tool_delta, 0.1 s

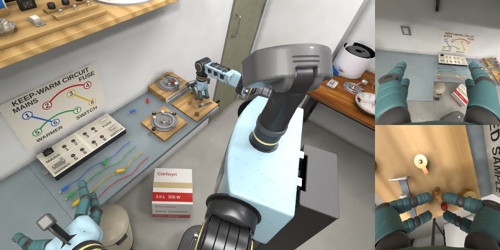R 140 954 1063, 0 100 0, -42 0 91, 18, tips 19 -17 109, 19 17 109, -19 17 109, -19 -17 109. L -208 489 184, -62 46 63, 66 -12 74, 112, tips 19 66 131, 19 -66 131, -19 -66 131, -19 66 131. Base. Camera 976, 6 75 66, 100 -8 0

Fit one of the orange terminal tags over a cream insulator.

R501500505500501499499t500501500i500500500m500500500r500500500 L500500500500500500500 B500500500
